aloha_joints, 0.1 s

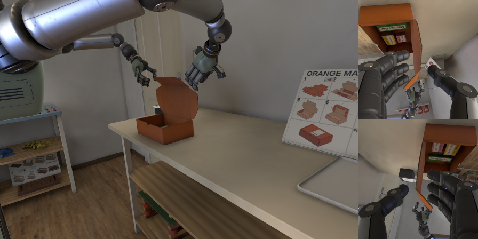R joints 111 50 -109 84 -48 40 -43, 653 -191 251, 17 68 -71, -98 1 -22, 30, tips 0 -25 145, 23 23 147, 0 23 147, -23 23 147. L joints 109 49 -107 80 -51 42 -48, 659 194 251, 15 -69 -71, 97 -2 22, 30, tips 0 25 144, 23 -23 147, 0 -23 147, -23 -23 146. Torso joints 701. Base. Camera 56 -864 326, 57 78 -24, 80 -60 -7
[1.910, 0.853, -1.871, 1.396, -0.884, 0.737, -0.833, 0.24, 0.000, 0.025, 0.144, 0.023, -0.023, 0.147, 0.000, -0.023, 0.147, -0.023, -0.023, 0.146, 1.941, 0.875, -1.910, 1.460, -0.832, 0.705, -0.756, 0.24, 0.000, -0.025, 0.145, 0.023, 0.023, 0.147, 0.000, 0.023, 0.147, -0.023, 0.023, 0.147, 0.701, 0.000, 0.000, 0.000]

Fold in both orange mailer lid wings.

[1.914, 0.731, -1.938, 1.209, -0.964, 0.884, -0.858, 0.24, 0.000, 0.025, 0.144, 0.023, -0.023, 0.147, 0.000, -0.023, 0.146, -0.023, -0.022, 0.147, 1.938, 0.767, -1.957, 1.290, -0.905, 0.846, -0.769, 0.24, 0.000, -0.025, 0.145, 0.023, 0.023, 0.147, 0.000, 0.023, 0.147, -0.023, 0.023, 0.147, 0.701, 0.000, 0.000, 0.000]
